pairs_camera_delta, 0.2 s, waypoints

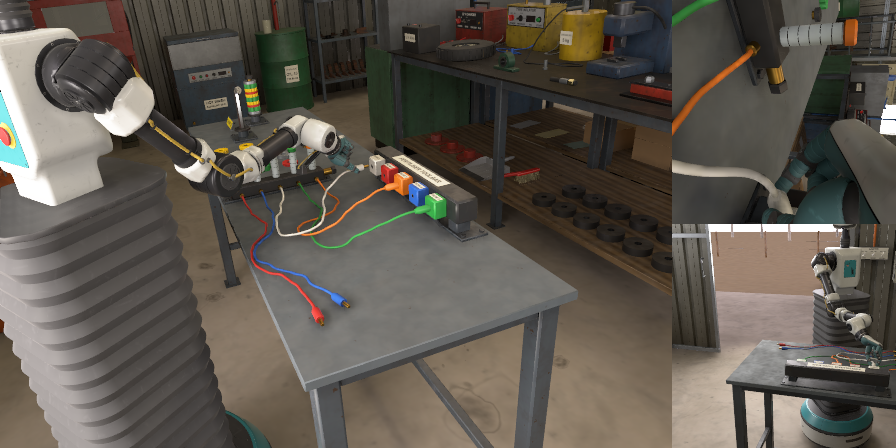R 52 -164 1523, 72 48 50, -34 -39 86, 5, tips 15 33 124, 16 62 125, 6 45 63, -10 43 56, -22 42 51. Base. Camera 1474, -9 -89 -44

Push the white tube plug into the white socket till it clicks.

position x=+7 y=+3 z=+3 rotation rx=+0.1 ry=+0.1 rz=+0.7 grip=-5 thumb thumb_x=+2 thumb_y=+9 thumb_z=-2 index index_x=+1 index_y=-7 index_z=-2 middle middle_x=+0 middle_y=+0 middle_z=+0 ring ring_x=+0 ring_y=+0 ring_z=+0 little little_x=+0 little_y=+0 little_z=+0 | base forward=+0 left=+0 turn_left=+0.0
